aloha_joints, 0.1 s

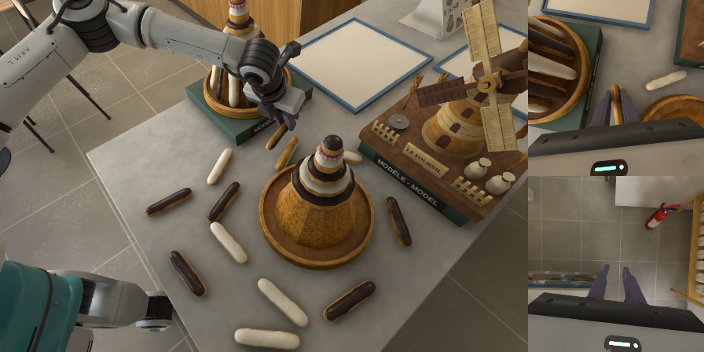R joints 140 43 -122 81 -72 101 88, 503 -365 314, 13 -22 -97, -87 -50 0, 32. L joints 110 56 -121 79 -98 71 78, 576 493 76, 24 29 -93, 81 -58 2, 21. Torso joints 376. Base. Camera 514 -5 608, -1 54 -84, 100 -5 -5
[1.915, 0.982, -2.116, 1.372, -1.711, 1.241, 1.370, 0.17, 2.448, 0.756, -2.132, 1.411, -1.257, 1.761, 1.531, 0.25, 0.376, 0.000, 0.000, 0.000]

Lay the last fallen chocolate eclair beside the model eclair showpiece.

[1.949, 1.152, -2.119, 1.608, -1.800, 1.207, 1.567, 0.14, 2.448, 0.756, -2.132, 1.411, -1.258, 1.761, 1.531, 0.25, 0.376, 0.000, 0.000, 0.000]
